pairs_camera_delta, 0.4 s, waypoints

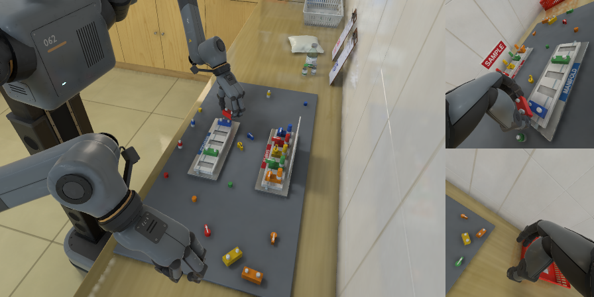R -83 193 527, 0 73 69, 93 26 -27, 60, tips 17 9 123, 27 85 125, 6 85 125, -13 40 66. L 24 -134 1110, -1 73 69, -68 -51 53, 44, tips 17 -15 124, 26 -75 124, 6 -75 124, -14 -43 56. Base. Camera 755, 0 -72 -69

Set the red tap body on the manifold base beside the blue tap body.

R: position x=+0 y=+0 z=+0 grip=-1 thumb thumb_x=+0 thumb_y=+0 thumb_z=+0 index index_x=+0 index_y=+0 index_z=+0 middle middle_x=+0 middle_y=+0 middle_z=+0 ring ring_x=+0 ring_y=+0 ring_z=+0 | L: position x=-26 y=+40 z=-31 rotation rx=-0.1 ry=-17.8 rz=-17.0 grip=-15 thumb thumb_x=+1 thumb_y=-11 thumb_z=-2 index index_x=+0 index_y=+6 index_z=-1 middle middle_x=+0 middle_y=+6 middle_z=-1 ring ring_x=+0 ring_y=+0 ring_z=+0 | base forward=+0 left=+0 turn_left=+0.0
